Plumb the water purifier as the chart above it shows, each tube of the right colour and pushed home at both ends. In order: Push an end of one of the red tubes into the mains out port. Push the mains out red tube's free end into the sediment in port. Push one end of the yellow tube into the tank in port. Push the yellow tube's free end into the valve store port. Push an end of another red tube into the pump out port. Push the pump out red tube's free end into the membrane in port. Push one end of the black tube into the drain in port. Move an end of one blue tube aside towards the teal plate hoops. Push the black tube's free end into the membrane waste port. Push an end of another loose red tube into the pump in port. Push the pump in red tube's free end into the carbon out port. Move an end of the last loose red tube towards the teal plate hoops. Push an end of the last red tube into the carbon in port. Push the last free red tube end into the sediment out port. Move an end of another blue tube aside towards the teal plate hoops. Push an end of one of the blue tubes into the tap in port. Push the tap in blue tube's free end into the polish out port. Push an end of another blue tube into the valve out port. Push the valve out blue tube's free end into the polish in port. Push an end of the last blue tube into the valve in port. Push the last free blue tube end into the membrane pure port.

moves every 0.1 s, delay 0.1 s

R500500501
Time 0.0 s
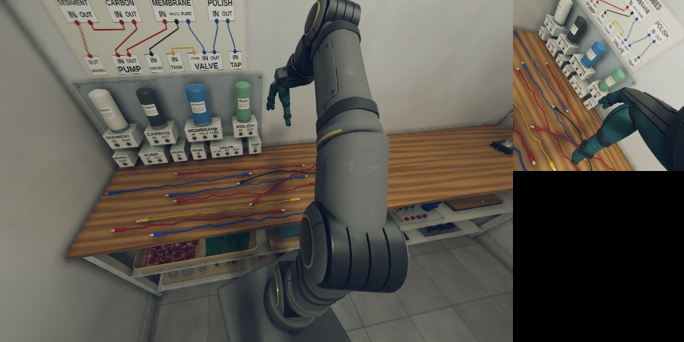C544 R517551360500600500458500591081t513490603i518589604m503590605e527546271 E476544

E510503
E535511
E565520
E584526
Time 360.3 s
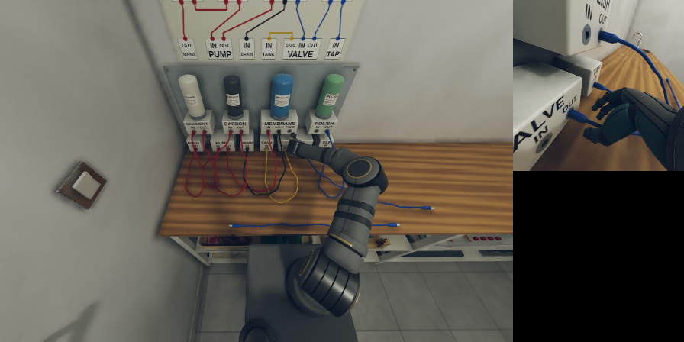C552 R568661407499585553600500501028t513520604i522563605m505558605e573589316 E500552

R506462485497496499500e511473480
R511457480495493498500e514469473
R515454478494491498500
R517453476493490498500
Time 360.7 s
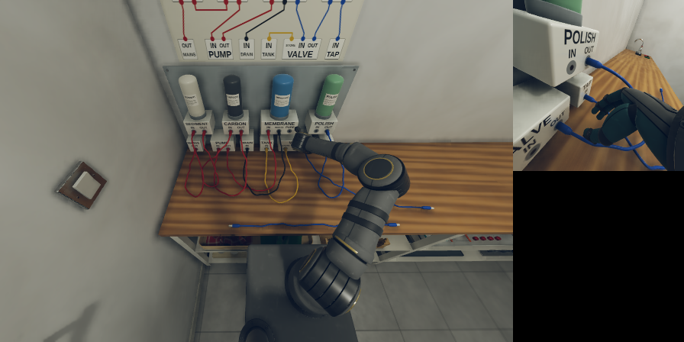C552 R571648401497587550600499507027t513520604i520559605m505558605e576580310 E500552

R516454476493490498500
R515457478494490498500
R514462480495492498500e504479468
R511469485496493498500
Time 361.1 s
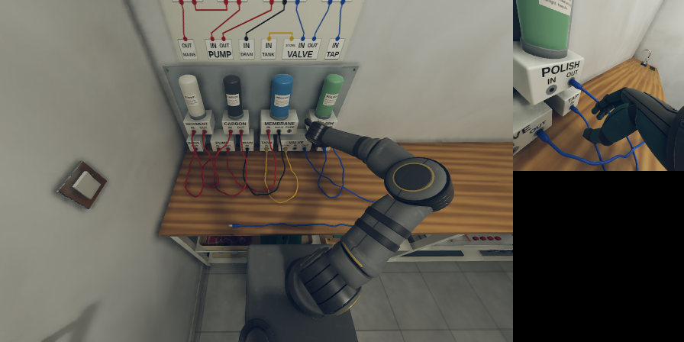C552 R576631392494591542598497520027t513520604i520559605m505558605e580567296 E500552

R508478489496495499500
R504488495
R502495498
hold
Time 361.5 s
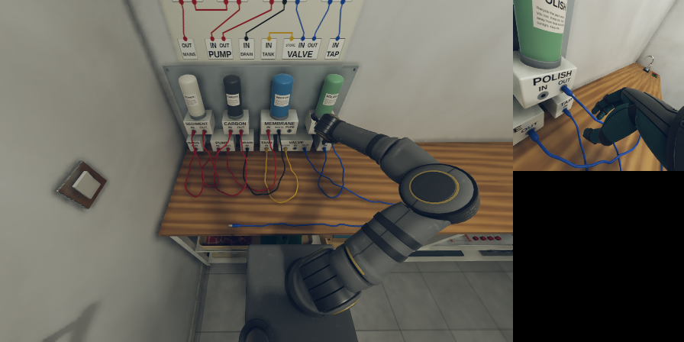C552 R579623388493592538596497526027t513520604i520559605m505558605e580563289 E500552

hold
hold
B500496500
B500484500
B500469500
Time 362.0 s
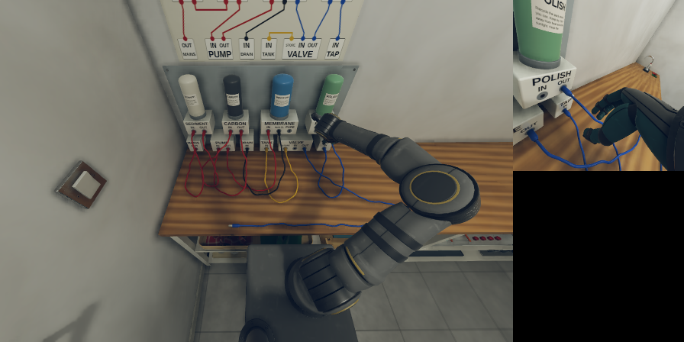C552 R579623388493592538597497526027t513520604i520559605m505558605e581562288 E500552

B500455500
B500448500
B500447500
B500453500
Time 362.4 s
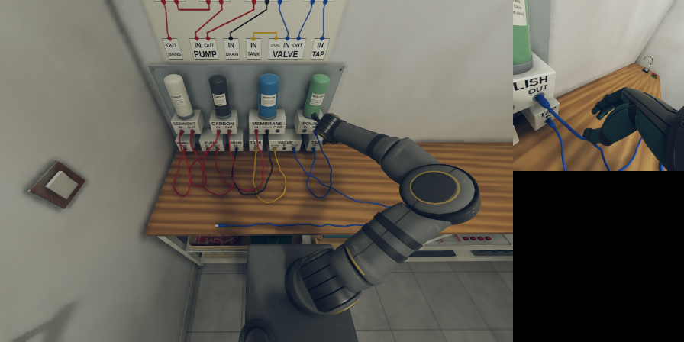C552 R579623388493592538597497526027t513520604i520559605m505558605e580563288 E500552

B501464500
B501480500
hold
hold
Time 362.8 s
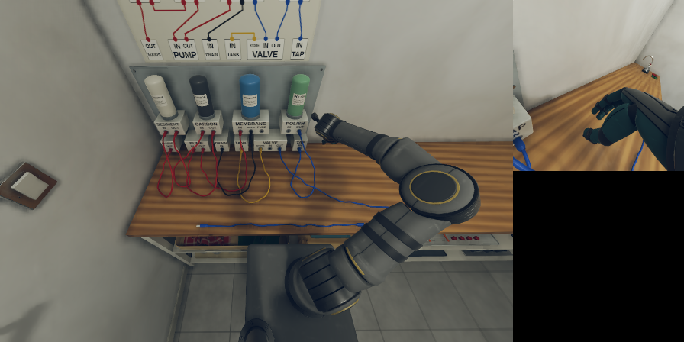C552 R579624388493592538597497526027t513520604i520559605m505558605e579563288 E500552

hold
hold
hold
hold
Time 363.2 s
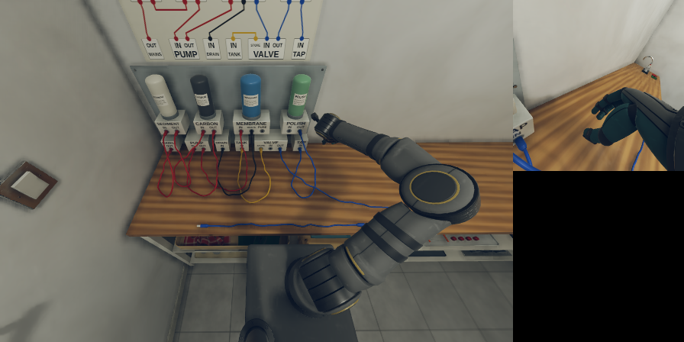C552 R579623388493592538597497526027t513520604i520559605m505558605e580562288 E500552

hold
R508504495499497498500
R518508489497493496500
R529513482496489493500
R536517479495486491500
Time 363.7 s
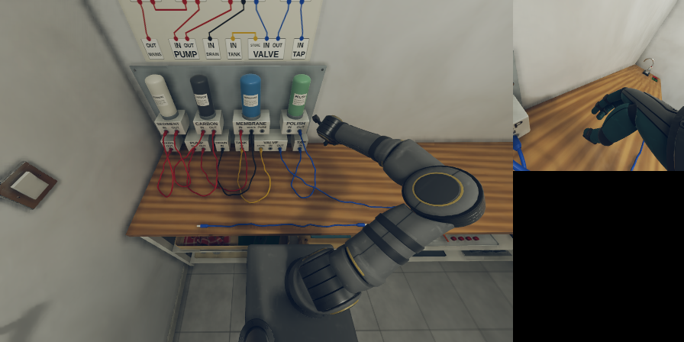C552 R582625386494593536595495530027t513520604i520559605m505558605e581562286 E500552

R541520475494484489500
R543521473493483489500e512501473
R544522472493482489500e512503473
R545522473493482489500e511505474
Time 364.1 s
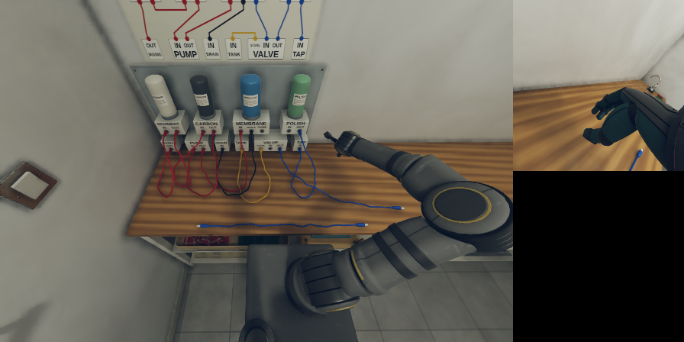C552 R597632377500596529586486548027t513520604i520559605m505558605e585561277 E500552

R545522473493482489500e509505477
R544522473493482489500e509506479
R544522472493482489500e510508480
R544522472493482488500
